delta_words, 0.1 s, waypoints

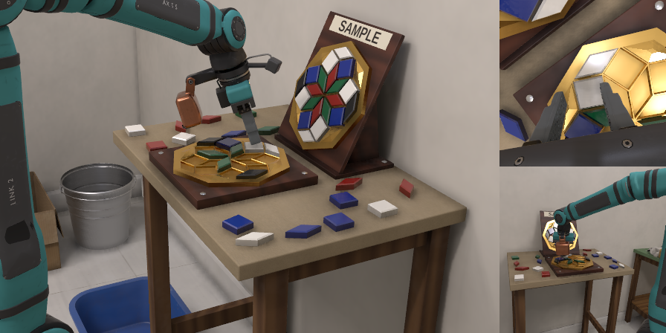R 15 519 1369, 31 95 2, 8 0 -100, 43. Camera 579, 1 40 92, 100 -1 0

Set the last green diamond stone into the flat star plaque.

R right 13 up 9 away 56 tipaway 0
